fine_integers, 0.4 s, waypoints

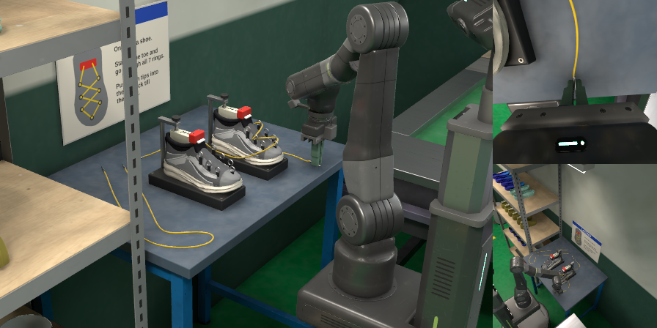R 325 -214 14, 1 0 -100, 1 -100 0, 4. Base. Camera -530 1361 859, 51 -74 -44, -82 -58 3
32494,-21355,1385,31406,208,127,408,0,0,0

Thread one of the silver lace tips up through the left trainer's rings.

32422,-21317,1339,31409,203,97,1900,10,-3,1
